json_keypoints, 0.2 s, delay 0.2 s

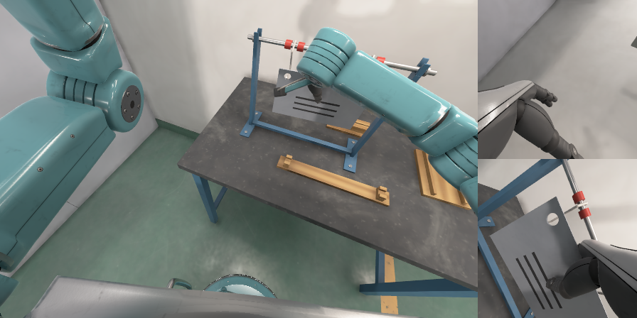R 615 -172 983, 14 -38 -91, 98 -7 18, 0, tips 18 42 123, 22 54 125, 5 53 124. L 521 91 1437, 63 -78 2, -75 -62 -22, 96, tips 15 12 123, 21 -106 124, 4 -106 125. Base. Camera 160 7 1304, 58 5 -81, 9 -100 0
{"right": {"points": [598.1, -126.0, 1092.7, 604.7, -170.8, 981.2, 624.4, -172.3, 984.7], "thumb": [17.5, 41.6, 123.5], "index": [22.1, 54.3, 125.4], "middle": [4.6, 53.0, 123.8]}, "left": {"points": [445.8, 184.3, 1434.5, 477.8, 55.3, 1424.5, 565.2, 127.1, 1449.9], "thumb": [15.1, 11.9, 123.1], "index": [21.2, -105.6, 124.3], "middle": [4.1, -106.2, 125.3]}, "base": [0.0, 0.0, 0.000]}

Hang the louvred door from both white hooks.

{"right": {"points": [629.2, -119.6, 1058.2, 625.1, -165.2, 946.8, 644.7, -168.5, 949.3], "thumb": [18.5, 65.1, 112.2], "index": [20.7, 40.8, 119.4], "middle": [4.9, 44.3, 118.9]}, "left": {"points": [444.8, 184.5, 1434.8, 476.6, 55.5, 1424.8, 564.1, 127.3, 1450.3]}}
